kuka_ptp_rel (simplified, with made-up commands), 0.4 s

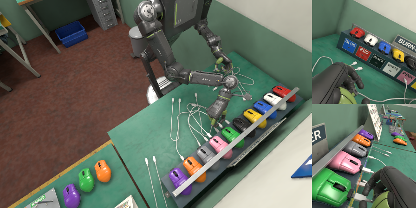R joints 43 0 -29 67 -30 -101 118, 626 -200 101, 48 -9 -88, -6 -100 7, 2, tips 17 34 107, 19 57 109, 6 45 63, -10 43 56, -22 42 51. L joints -18 16 -24 128 -15 -40 95, 402 73 95, 50 -72 -47, -82 -57 0, 10, tips 17 -29 106, 17 -65 108, 6 -43 74, -10 -40 66, -21 -39 59. Torso joints 458. Base. Camera 688 -594 855, -42 25 -87, 59 81 -5

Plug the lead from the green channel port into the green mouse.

R: PTP_REL {A1 1.08, A2 -1.00, A3 0.34, A4 -2.66, A5 -0.77, A6 0.24, A7 1.86}
R: GRIP(0.5)
R: SET_thumb({thumb_x 2.4, thumb_y 13.2, thumb_z -12.6})
R: SET_index({index_x 3.5, index_y -11.0, index_z -13.4})
R: SET_ring({ring_x 0.5, ring_y 0.3, ring_z 1.5})
L: GRIP(9.9)
